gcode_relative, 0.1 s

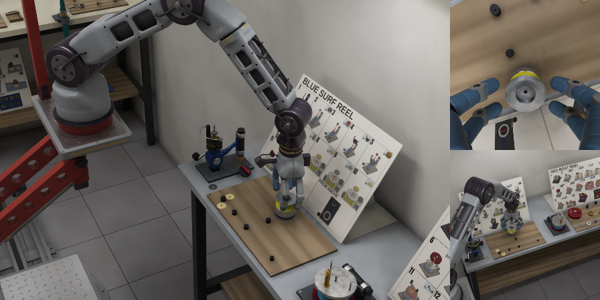R 631 -498 61, 0 0 -100, 33 94 0, 64, tips 18 -40 141, 18 40 141, -18 40 141, -18 -40 141. Base. Camera -119 -1538 1105, 39 72 -58, 88 -47 1

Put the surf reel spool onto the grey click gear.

G91 G1 X-0.2 Y0.3 Z-5.1 A0.0 B0.0 C0.0 S63.0
